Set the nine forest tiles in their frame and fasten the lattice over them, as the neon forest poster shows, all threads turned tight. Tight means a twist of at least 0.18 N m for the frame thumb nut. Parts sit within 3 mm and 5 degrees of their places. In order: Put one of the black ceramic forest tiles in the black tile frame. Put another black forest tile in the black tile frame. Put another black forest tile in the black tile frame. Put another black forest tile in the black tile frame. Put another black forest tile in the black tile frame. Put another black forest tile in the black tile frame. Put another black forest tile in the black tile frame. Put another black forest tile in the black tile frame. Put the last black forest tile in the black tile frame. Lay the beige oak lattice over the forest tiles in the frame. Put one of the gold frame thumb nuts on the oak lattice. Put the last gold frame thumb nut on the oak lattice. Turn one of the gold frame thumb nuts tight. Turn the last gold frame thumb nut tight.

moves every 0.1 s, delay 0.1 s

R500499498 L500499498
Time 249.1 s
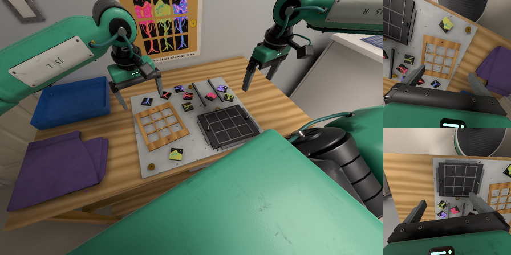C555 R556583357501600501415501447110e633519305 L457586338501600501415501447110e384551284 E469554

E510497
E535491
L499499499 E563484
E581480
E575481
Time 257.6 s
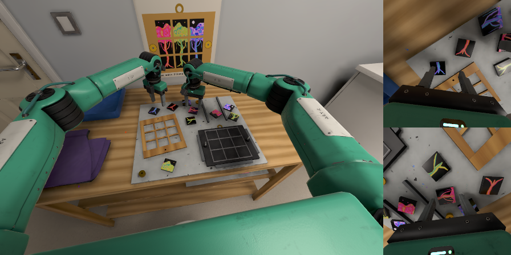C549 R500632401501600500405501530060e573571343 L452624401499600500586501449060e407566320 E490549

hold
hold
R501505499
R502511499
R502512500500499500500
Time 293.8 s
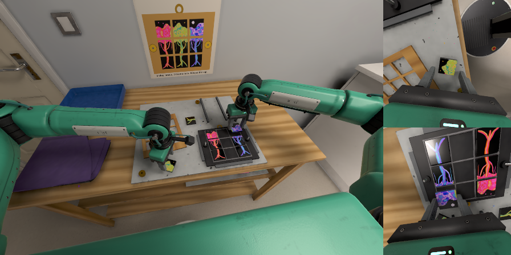C549 R549628361501600500401501483049e630568315 L473630318501600501472501404061e382567309 E490549

R499506498 L500508499
R499512497 L501516498
R499513497 L500517498
R499510498 L500513498
R499506499 L499508499
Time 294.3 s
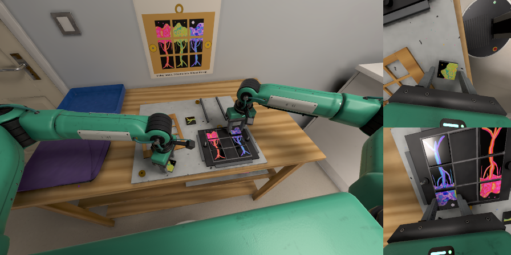C549 R549633361501600500401501483049e630569315 L474636318500600501472501404061e382570309 E490549

R500503499 L499504499
R501501501 L499502499
R502501502 L500501499500499500478
R501501501
R500501499500500499510
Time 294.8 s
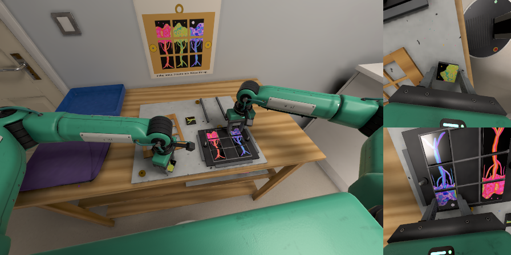C549 R550635362500600500401500483049e630570315 L474638318500600501473501404049e383572309 E490549

R499501499500500499506
hold
L499499499
L499498499
L499490499
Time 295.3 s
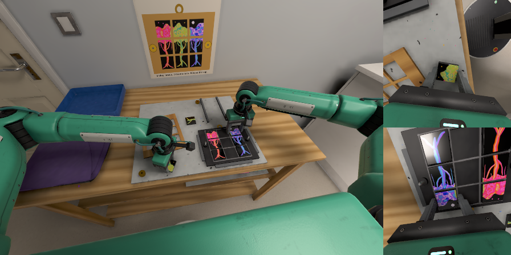C549 R550636361501600500401501483055e629570315 L474638318500600501473501404049e383572309 E490549

R500497498 L501480500
R500485498 L508472505500499500500
R500472501501500500503 L518469511500496500500
R502472510501504500500 L530477519500493500500
R506479523500510500503 L540488526500492500500
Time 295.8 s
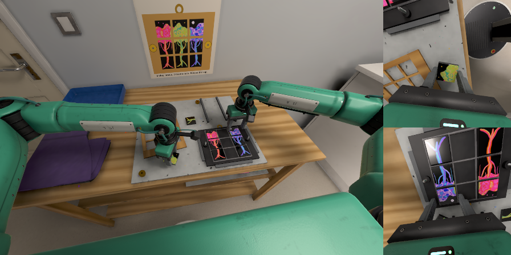C549 R550628362501600500401501484058e630568315 L479626322500600500477501403049e386566311 E490549

R509489539499516500500 L548496531500490500500
R512496551500521500500 L551499534501489500500
R514499559500525500500e480500518 L552500534501489500500
R515499562501526500500e476497521 L552499534501489499500
R515499560501525500500e472498523 L553499534501489499500
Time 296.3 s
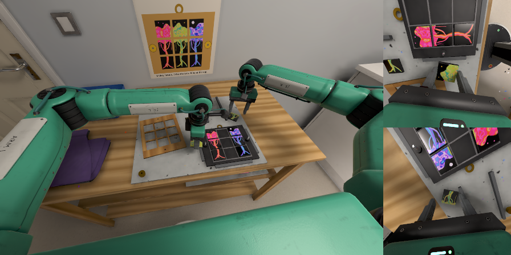C549 R556625387500600499402501520060e624567321 L505625340499600500496500400049e412566321 E490549

R513499554501522499500e472501520 L552500533501489500500
R510498541501517499500 L548500531501490500500
R507499527501512499500 L542502527502491499500
R503498513501506500500 L532507520502493499500
R500498503501502500500 L521511513501496500500
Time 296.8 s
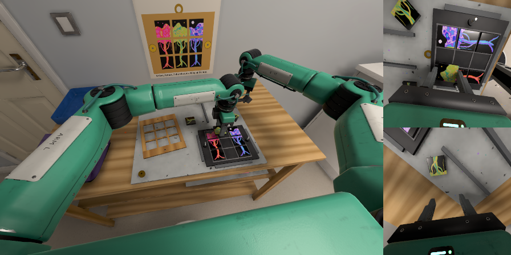C549 R562625409501600498413501550060e611566330 L530625356500600500514500401049e441566323 E490549

L510509507501498500500
R499499499 L502503502
hold
hold
L499506499
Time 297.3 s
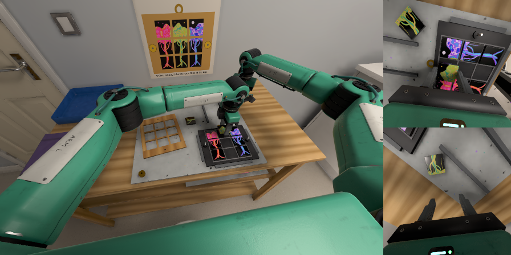C549 R562625409501600499414501550060e611567330 L534629359500600501517501401049e449568323 E490549

L500512499
L500513498
L500510498
L499507498
L499503499
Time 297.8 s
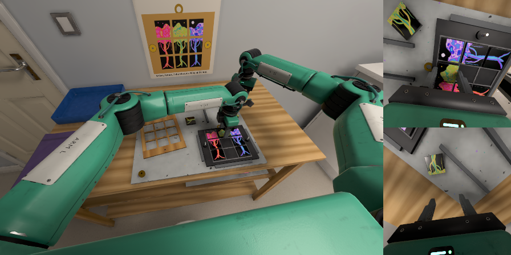C549 R562625409500600499414501550060e610567330 L534634359499600501517501401049e450571322 E490549

L497501500
L496501501
L498500500
L499501499500500500510
L499501499500500500506
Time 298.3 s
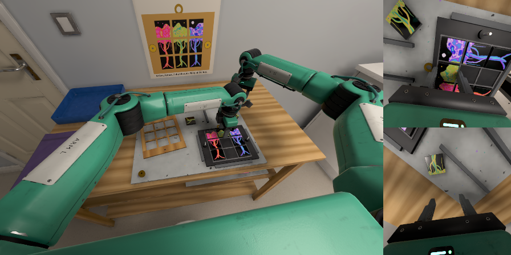C549 R562625409500600499414501550060e610567330 L534635360500600501517501401049e449571322 E490549

hold
hold
L500497499
L500485499
L498473499500501500500
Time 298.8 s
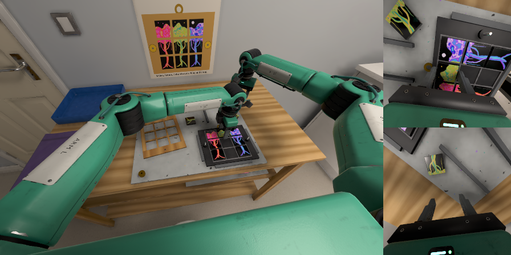C549 R562625409500600499414501550060e610567330 L534635360500600501517501401055e449571322 E490549

L492472502500508500500
L484479507500516500505
L475489514500527499500
L468496518500536499500
L462499521500542500500
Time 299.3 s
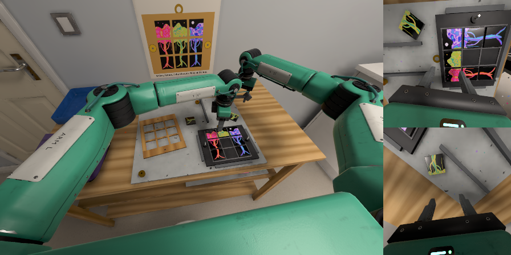C549 R562625409500600499414501550060e610567330 L526625364500600501487501401060e444565324 E490549

L459499522500545500500
L458499523499547500500
L459500523499547500500
L462503521500543500500
L466506518500538499500
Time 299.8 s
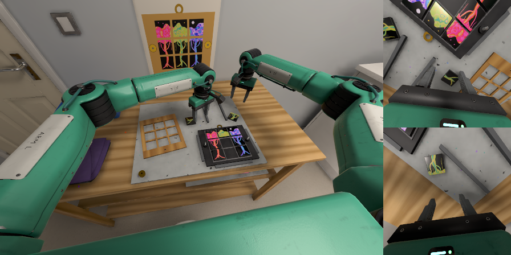C549 R562625409500600499414501550060e611567330 L505625377501600500418501443060e429565324 E490549

L474511513500530499500
L483513509500521500500
L491508504500510501500
L497501501500503500500
hold
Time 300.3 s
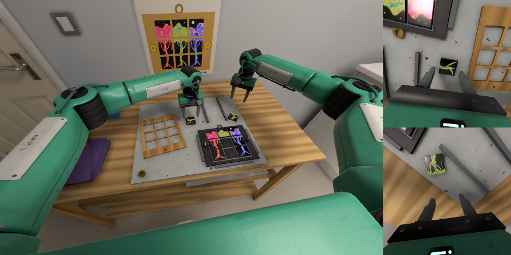C549 R562625409500600499414501550060e611567330 L495630382501600500402501480060e423567323 E490549

hold
L499508498
L498515497
L498516498
L499512498
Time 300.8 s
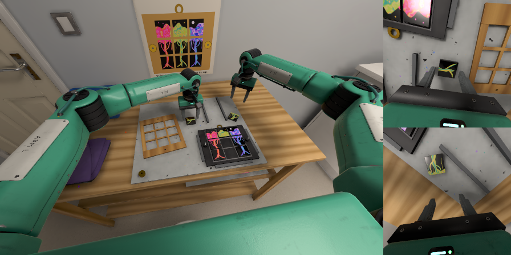C549 R562625409500600499414501550060e611567330 L495634382501600500402501480060e423569323 E490549

L500508498
L499504498
L499501499
L499500499500500500480
hold
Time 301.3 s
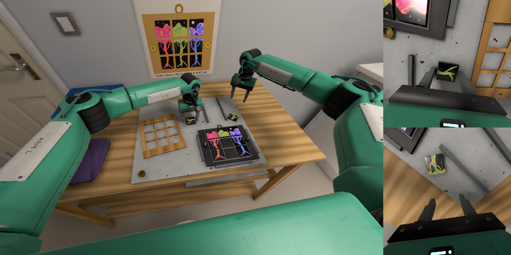C549 R562625409500600499414501550060e611567330 L495638382501600500402501480060e423571323 E490549

hold
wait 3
L499498499
L499490499
L500480498500499500500
L506471491501493500500
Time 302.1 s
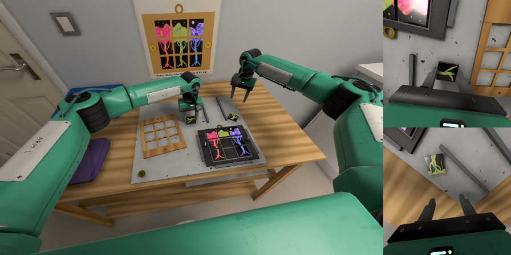C549 R562625409500600499414501550060e611567330 L495635382501600500402501480049e423570323 E490549

L512468484501486500500
L521477474500478500500
L528488466500471500500
L534496459500466501500
R499499497 L535498457500463500500
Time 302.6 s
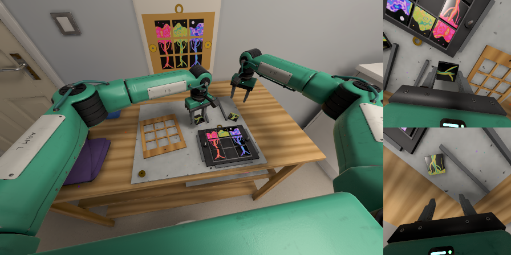C549 R562625409500600499414501550060e611567330 L506625370501600501416501445049e424564323 E490549

R496498488 L536498456500462500500
R492499477 L536498456500462500500
R489502463 L537498455500462500500
R487506455 L537499456500462500500
R488510460 L534500459500464500500
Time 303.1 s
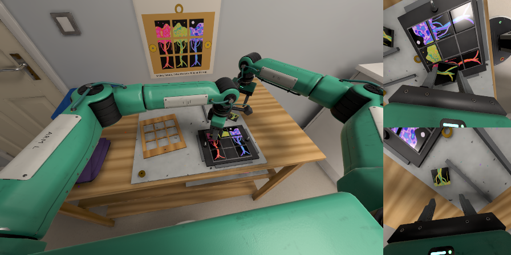C549 R559626398501600500414501550060e616567327 L526624347500600501471501404049e435565324 E490549

R491513471 L529502464501468500500
R495509485 L521507473501476500500
L515511482500484499500
L507508490500492499500
hold
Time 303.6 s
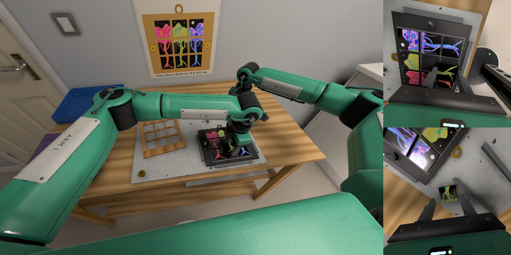C549 R555630389501600500414501550060e621569323 L539628333500600501516501401049e446567323 E490549

L499499498
hold
L500500499
L501506498
L501511498500499500500
L500512498
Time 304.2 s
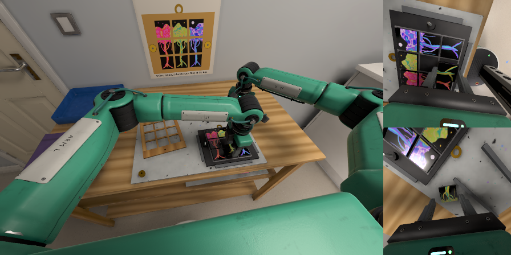C549 R556630389500600499414501550060e621569323 L539630332500600501517501401049e447568323 E490549

L500510498
L499507499
L499503499
L497501501
R499500499 L496501501
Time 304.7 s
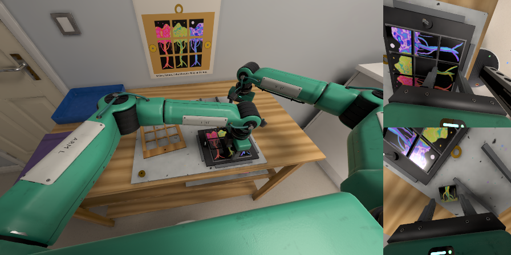C549 R556630389500600499414501550060e621569323 L539635332500600501518501402049e447571323 E490549

R497507499 L497502501
R496514500 L500501499500500500510
R497514499 L500501498500500500506
R498511499500501500500
R499507499
